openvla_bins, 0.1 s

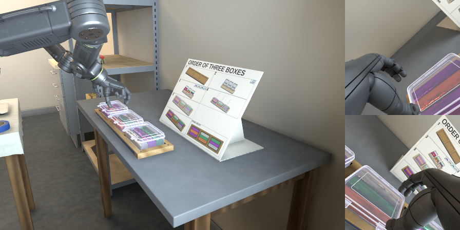R -209 -44 992, 9 93 36, 86 -25 44, 50, tips 12 8 105, 19 71 106, 5 71 105, -9 34 55, -18 33 50. L -313 -107 1205, 25 87 43, -83 42 -37, 50, tips 13 -8 105, 20 -71 105, 5 -71 105, -9 -34 55, -18 -32 50. Base. Camera 391, -1 -95 -32

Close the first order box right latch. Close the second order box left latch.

130 130 128 130 129 124 159 128 128 128 128 128 128 128 128 128 128 128 128 128 128 128 128 128 128 128 128 128 160 128 128 128 128 128 128 128 128 128 128 128 128 128 128 128 128 128 128
